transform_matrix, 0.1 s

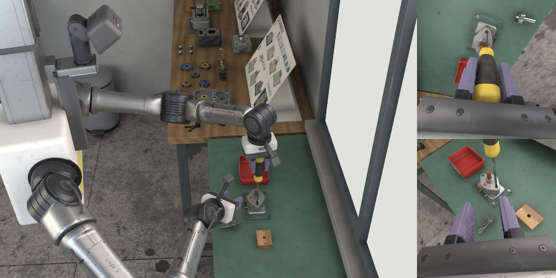R 507 -136 155, 64 64 -42, 71 -70 0, 36. L 610 -61 208, 0 -1 -100, -100 3 0, 29. Base. Camera 249 -1225 1280, 14 77 -62, 98 -21 -4
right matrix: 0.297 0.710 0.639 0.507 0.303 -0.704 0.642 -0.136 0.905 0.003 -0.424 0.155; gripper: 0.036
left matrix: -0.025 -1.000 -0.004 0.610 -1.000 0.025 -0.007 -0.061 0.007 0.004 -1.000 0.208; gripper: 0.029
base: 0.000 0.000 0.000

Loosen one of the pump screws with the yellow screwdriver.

right matrix: 0.297 0.710 0.639 0.507 0.303 -0.704 0.642 -0.136 0.905 0.002 -0.424 0.155
left matrix: -0.021 -1.000 0.003 0.610 -1.000 0.021 -0.006 -0.061 0.006 -0.003 -1.000 0.207; gripper: 0.000
